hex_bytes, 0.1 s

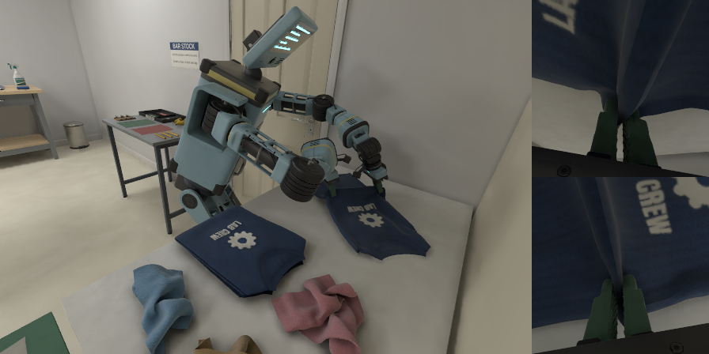R 295 485 900, 37 93 6, 17 -1 -99, 8. L 507 485 946, 44 89 8, -18 0 98, 7. Base. Camera 1353, 2 43 90, 100 -4 0

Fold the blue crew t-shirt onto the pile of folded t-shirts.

86680D7227F88047D4F5878981872D8078007C5EF7800800800
